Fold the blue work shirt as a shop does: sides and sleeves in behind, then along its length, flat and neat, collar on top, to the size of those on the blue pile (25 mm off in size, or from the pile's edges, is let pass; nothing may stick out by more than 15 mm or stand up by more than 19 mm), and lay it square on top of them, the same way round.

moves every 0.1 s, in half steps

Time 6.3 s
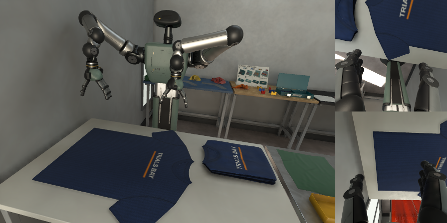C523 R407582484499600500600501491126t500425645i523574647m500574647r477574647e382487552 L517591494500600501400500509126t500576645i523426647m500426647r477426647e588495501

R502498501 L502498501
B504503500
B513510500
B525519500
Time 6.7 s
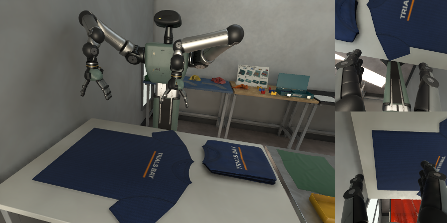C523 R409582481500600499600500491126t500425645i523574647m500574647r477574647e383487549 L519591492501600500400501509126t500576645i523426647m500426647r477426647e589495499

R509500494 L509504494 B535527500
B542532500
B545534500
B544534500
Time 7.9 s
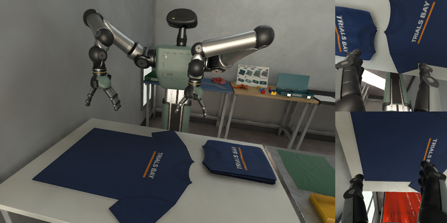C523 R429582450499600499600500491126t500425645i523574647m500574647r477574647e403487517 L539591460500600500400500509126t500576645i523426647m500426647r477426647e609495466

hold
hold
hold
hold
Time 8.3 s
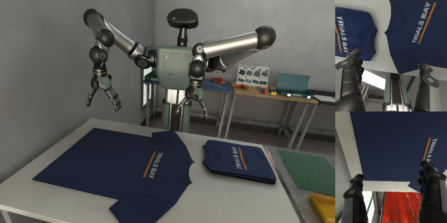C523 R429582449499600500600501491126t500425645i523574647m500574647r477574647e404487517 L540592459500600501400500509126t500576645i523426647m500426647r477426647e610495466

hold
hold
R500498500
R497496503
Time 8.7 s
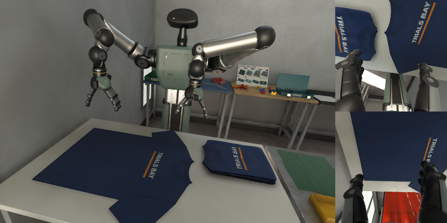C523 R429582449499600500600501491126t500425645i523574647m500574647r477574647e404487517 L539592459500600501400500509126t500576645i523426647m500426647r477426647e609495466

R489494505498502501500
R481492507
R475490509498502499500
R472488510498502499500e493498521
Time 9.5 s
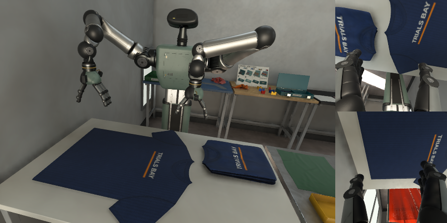C523 R414578453501600495599498487126t500425645i523574647m500574647r477574647e399487527 L539591459500600501400500509126t500576645i523426647m500426647r477426647e609495466

R451490524496504495500e483510538
R451492526495504495500e482512540
R452494528495504495500e480516541
R454498529496504493500e482518540
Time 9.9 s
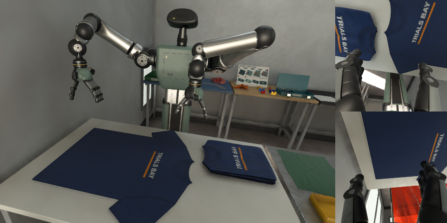C523 R403577458506599492598493484126t500425645i523574647m500574647r477574647e394490537 L539591459500600501400500509126t500576645i523426647m500426647r477426647e609495466

R457504531495502491500e480524541
R459508532495500491500e478530541
R463514533495500489500e478534541
R472520533494498487500e479538539
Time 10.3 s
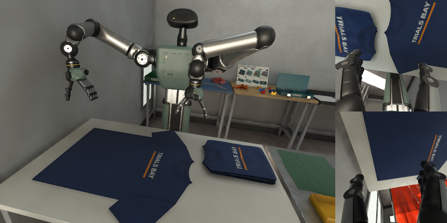C523 R394580465514598487597484484126t500425645i523574647m500574647r477574647e389497548 L539591459500600501400500509126t500576645i523426647m500426647r477426647e610495466

R477524531492496488500
R485530527492494486500
R492534525493492483500e482552524
R501538520493488483500e482556517
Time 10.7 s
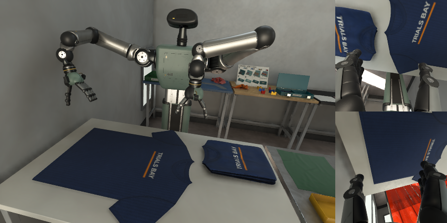C523 R391587471527595483595471490126t500425645i523574647m500574647r477574647e385508556 L539591459500600501400500509126t500576645i523426647m500426647r477426647e610495466

R511540511493486483500e482560509
R521544507491484484500e484564502
R530544502491482484500e486566495
R538542496489478484500e489566484
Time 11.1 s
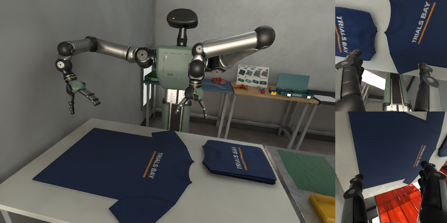C523 R396597471541589481591459505126t500425645i523574647m500574647r477574647e382521557 L539592459500600501400500509126t500576645i523426647m500426647r477426647e610495466

R545540490489476484500e490566478
R552538484489474484500e492562469
R559534480488472485500e496556462
R562530477488470487500
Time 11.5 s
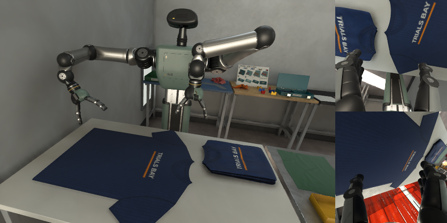C523 R407606467555582484582450527126t500425645i523574647m500574647r477574647e380534552 L539592459500600501400500509126t500576645i523426647m500426647r477426647e610495466

R563522474487468489500
R563518474487466491500e502538446
R563512472488466495500e506524440
R564506470486464495500e509518435
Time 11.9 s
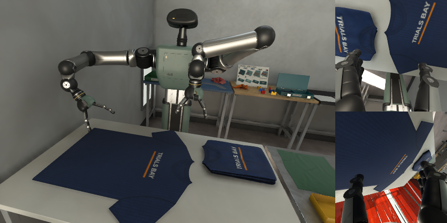C523 R421610460563577492569449551126t500425645i523574647m500574647r477574647e380542541 L539591459500600501400500509126t500576645i523426647m500426647r477426647e610495466

R561504473487464497500e512510437
R553500475486464502500e511502435
R545496475486466504500e514494436
R537496475487468506500e514488436
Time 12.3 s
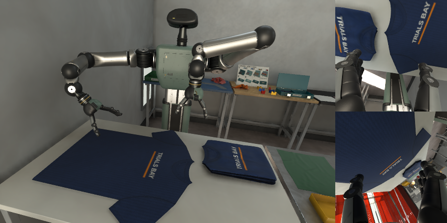C523 R432610454563578502553456572126t500425645i523574647m500574647r477574647e383542527 L539591459500600501400500509126t500576645i523426647m500426647r477426647e610495466

R527496476488470509500e517482441
R516496475489470513500e521476440
R505498474488474516500e519470449
R492498471488478518500e523466454
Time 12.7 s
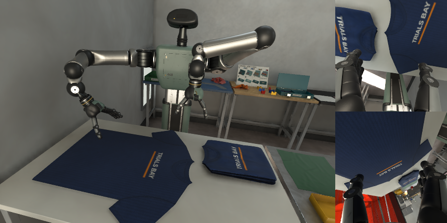C523 R433610448554584507539467586126t500425645i523574647m500574647r477574647e386537516 L539591459500600501400500509126t500576645i523426647m500426647r477426647e610495466

R482496472489480522500e519460457
R472496472490482524500e522462461
R465492472488484524500e522462467
R459488472488484526500e519462472
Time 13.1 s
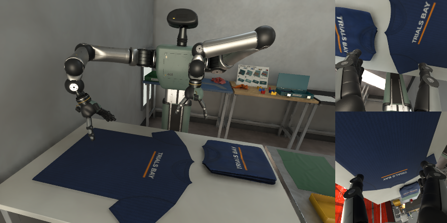C523 R425610441537593507531480593126t500425645i523574647m500574647r477574647e390529509 L539592459500600501400500509126t500576645i523426647m500426647r477426647e609495466

R455484473490486525500e520462474
R454482475492490525500e521458478
R453480480492490525500e518464483
R454476482492490523500e517466485
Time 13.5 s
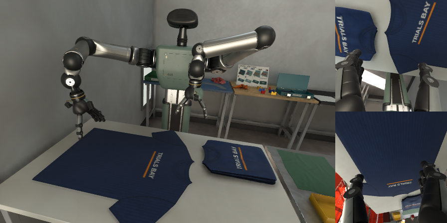C523 R414606436519598504526491596126t500425645i523574647m500574647r477574647e394520505 L539591459500600501400500509126t500576645i523426647m500426647r477426647e609495466

R458476484493492521500e517468485
R461476486495494518500e517470487
R463476487496496516500e516476489
R468476490496496516500e514480490
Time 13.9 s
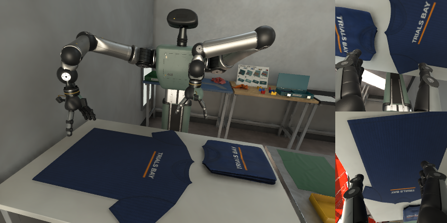C523 R405601433507600501522497598126t500425645i523574647m500574647r477574647e396514504 L539592459500600501400500509126t500576645i523426647m500426647r477426647e609495466

R476480494497496513500e512482491
R482484496498498509500e509486494
R487488499498498507500
R494492500
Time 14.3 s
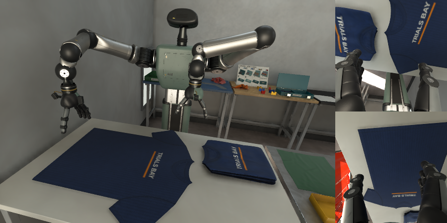C523 R400599431500600500520500598126t500425645i523574647m500574647r477574647e398511503 L539591459500600501400500509126t500576645i523426647m500426647r477426647e609495466

hold
hold
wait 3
R505496505
hold
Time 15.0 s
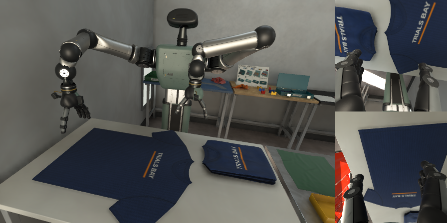C523 R400599432500600500520500598126t500425645i523574647m500574647r477574647e398511503 L539591459500600501400500509126t500576645i523426647m500426647r477426647e609495466

hold
hold
R501498502t500503500i500497500m500497500r500497500 L501500498500498500500t500497500i500503500m500503500r500503500
R498502501t500506500i500494500m500494500r500494500 L500500492500494500500t500493500i500507500m500507500r500507500
R492506500t500509500i500491500m500491500r500491500 L498500484500490500500t500490500i500509500m500509500r500509500
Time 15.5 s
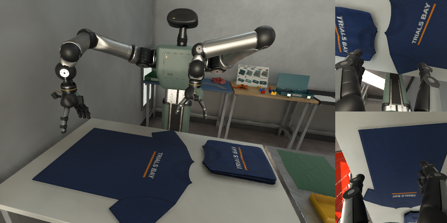C523 R400599432500600500520500598124t500428645i523570647m500570647r477570647e398511503 L539592458500600501400500507125t500572645i523430647m500430647r477430647e609495466

R487510497t500510500i500490500m500490500r500490500 L495500474500484500500t500490500i500510500m500510500r500510500
R482514496t500510500i500490500m500490500r500490500 L492502465500478500500t500491500i500510500m500510500r500510500
R478518496t500508499i500490499m500490499r500490499 L491504459500476500500t500492500i500511500m500511500r500511500e482496496
R476520494t500506499i500489499m500489499r500489499 L490508457498474501500t500494500i500511500m500511500r500511500e477488500
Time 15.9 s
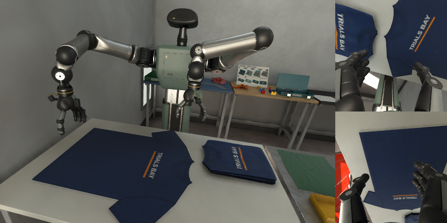C523 R396602430500600500520500598100t500439646i523557647m500557647r477557647e398513502 L537593451501600501400501492101t500561646i523443647m500443647r477443647e606496465

R478522496t500506500i500489500m500489500r500489500 L490508457498472501500t500494500i500511500m500511500r500511500e476498494
R478522496t500507500i500489500m500489500r500489500 L492512457498472501500t500493500i500511500m500511500r500511500e478512487
R478522496t500508499i500489500m500489500r500489500 L492516457500474500500t500492499i500511500m500511500r500511500e477518485
R480524495t500509500i500489500m500489500r500489500 L492518455500472500500t500491499i500511500m500511500r500511500
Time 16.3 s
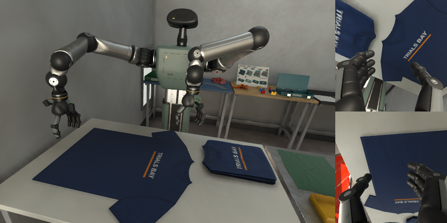C523 R390608429500600500520500598080t500446645i523544646m500544646r477544646e398516500 L535595440501600501404501472081t500554646i523456647m500456647r477456647e601497463

R481524497t500509500i500495500m500495500r500495500 L490518457498472501500t500491500i500510500m500510500r500510500
R481522497t500510500i500495500m500495500r500495500 L491520459498472501500t500490500i500505500m500505500r500505500
R482522496t500510500i500495500m500495500r500495500 L491522461498472501500t500490500i500504500m500504500r500504500
R484524496t500510500 L493524460498474501500t500490500
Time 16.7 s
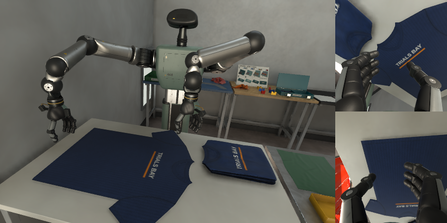C523 R385613428500600500520500598062t500456645i523537646m500537646r477537646e399519498 L532600431501600501412501452062t500544645i523464647m500464647r477464647e596502460

R485526498t500502500i500498500m500498500r500498500 L493526460500474500500t500499500
R485524498t500510498i500493499m500493499r500493499 L491526461501472502500t500491499i500506499m500506499r500506499
R485524498t500502500i500499500m500499500r500499500 L492528463499472502500t500498500i500501500m500501500r500501500
R487526497t500503500i500499500m500499500r500499500 L493530460498472501500t500497500i500501500m500501500r500501500
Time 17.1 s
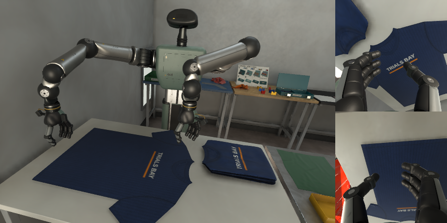C523 R381619427500600500520500598050t500464644i523532646m500532646r477532646e400522495 L530607422500600501425501434051t500537645i523468646m500468646r477468646e591508457

R489526497499500498500i500502501m500502501r500502501 L494530462498472501500t500499500i500498500m500498500r500498500
R489526499 L492532465498472501500i500498500m500498500r500498500
R489526499e510534483 L492534465498474501500
R490528501e505538486 L492534463500472500500
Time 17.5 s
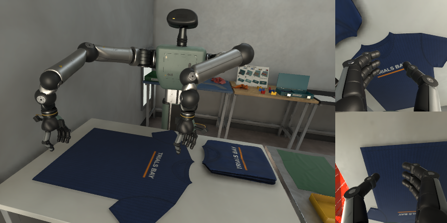C523 R378626426501600500520499598052t500464645i523534647m500534647r477534647e401527493 L528614413500600500440500420052t500536645i523467647m500467647r477467647e585515454

R490528501e508534483 L492534465500472500500
R492528500 L492536465498474501500
R492530500 L494538464498476501500
R494530500 L495546466498476501500
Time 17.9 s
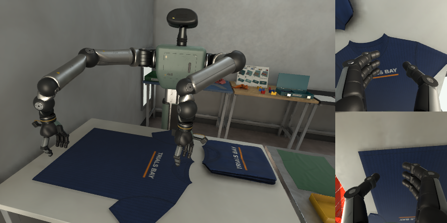C523 R375633426500600500520499598052t500464645i523534647m500534647r477534647e403533490 L526622405500600500457501410052t500536645i523466647m500466647r477466647e577523453

R494530500 L493554469498478501500
R494530500498502501500e517540485 L494560471500480500500
R494530502e517538485 L496562470500480500500
R497526503 L496554476498482501500
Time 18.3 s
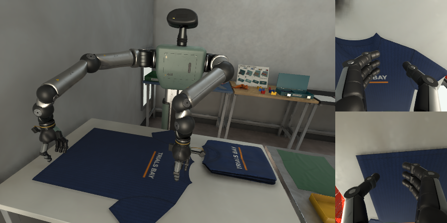C523 R373640425500600500521500598052t500464645i523534647m500534647r477534647e405540488 L524635397500600501472501404052t500536645i523466647m500466647r477466647e566535453

R501518502 L497546482498486501500
R501510504 L501530489498492501500
R501506504 L501516496498494501500
L502506499
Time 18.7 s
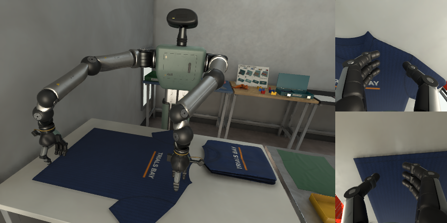C523 R372643425500600500520500598052t500464645i523534647m500534647r477534647e406542487 L523643394500600500480500402052t500536645i523466647m500466647r477466647e559543455

hold
hold
hold
hold
L506498507
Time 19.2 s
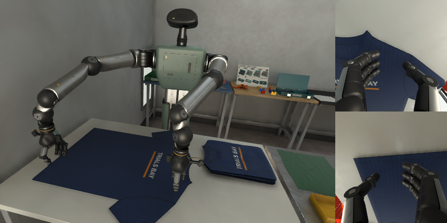C523 R372643425500600500520500598052t500464645i523534647m500534647r477534647e406542487 L523643393500600500480500402052t500536645i523466647m500466647r477466647e559544455

R504496505 L506498509
R506496507 L507496511
hold
hold
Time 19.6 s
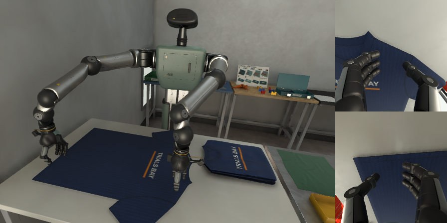C523 R373643425500600500520500598052t500464645i523534647m500534647r477534647e406542487 L523643394500600500480500402052t500536645i523466647m500466647r477466647e561542455

hold
R499500504 L505502505
R497504505 L507506504
R495510505 L510512506
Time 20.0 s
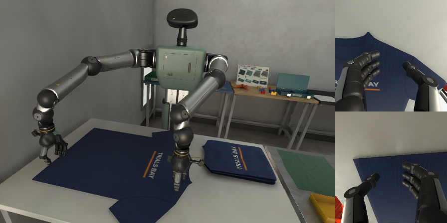C523 R372644425500600500520500598052t500464645i523534647m500534647r477534647e406543487 L524644394500600500480500402052t500536645i523466647m500466647r477466647e561543455

R493516504 L510518508
R493522504 L510522508
R497522505 L508522506
R502522506500500500500 L505520505
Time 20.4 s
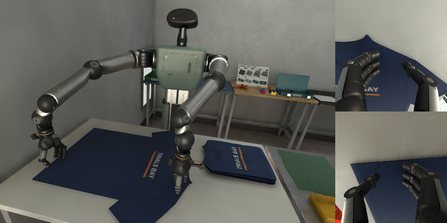C523 R370649425500600500520500598052t500464645i523534647m500534647r477534647e409547485 L525649395500600500480500402052t500536645i523466647m500466647r477466647e561546455

R502520506 L504520505
R504514505 L503514503
R505508505 L503508503
L504502505
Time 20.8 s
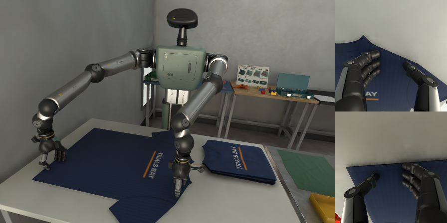C523 R370652425500600500520500598052t500464645i523534647m500534647r477534647e412551483 L525652394500600500480500402052t500536645i523466647m500466647r477466647e559549456

hold
R504502505
Rm500501499
hold
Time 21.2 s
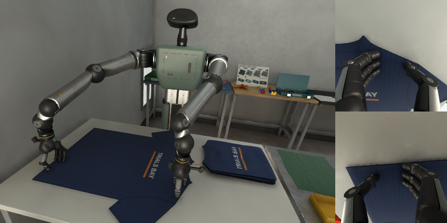C523 R370652425500600500520500598051t500464645i523534647m500534647r477534647e412551483 L525653395500600500480500402052t500536645i523466647m500466647r477466647e559549456

L502502506
R504502505i500501499r500501499 L502504506
L504504505
Ri500501500
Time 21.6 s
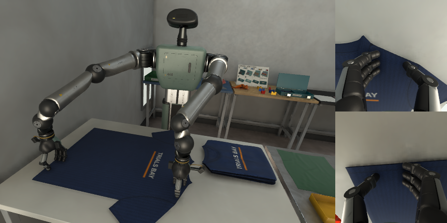C523 R370652425500600500520500598052t500464645i523534646m500534646r477534646e412551483 L525653395500600500480500402052t500536645i523466647m500466646r477466647e559550456

Rm500500501
hold
R504502505t500502500i500499501m500499501r500499501 Lt500498500i500502500m500501500r500502500
Rt500505500i500496501m500495500r500496501 L503502503t500495500i500505500m500505500r500505500
R504504505
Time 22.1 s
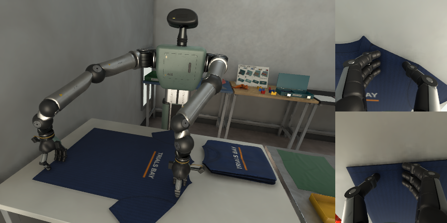C523 R370652425500600500520500598048t500466645i523533646m500532647r477532647e412551483 L525653395500600500480500402048t500534645i523469647m500468646r477469647e558550456

Rt500505500i500495500m500495500r500495500 Lt500495500i500505500m500505500r500505500
Rt500505500i500495500m500495500r500494500 Lt500495500i500505500m500505500r500505500
Rt500505500m500495500 Lt500495500i500505500m500505500r500505500
Rt500505500i500496501m500495500r500494500 Lt500495500i500505500m500505500r500505500
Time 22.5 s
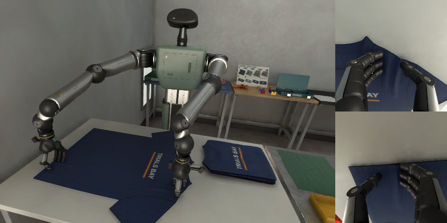C523 R370652425500600500520500598039t500470645i523529646m500527647r477527647e412552483 L525653395500600500480500402038t500529645i523474647m500474646r477473647e558550456

Rt500505500i500496501m500495500r500494500 Lt500494500i500505500m500505500r500505500
Rt500505500i500496500m500495500r500494500 Lt500495500i500505500m500505500r500505500
Rt500505500i500495500m500495500r500494500 Lt500495500i500505500m500504500r500505500
Rt500505500i500495500m500495500r500494500 Lt500494500i500505500m500504500r500505500
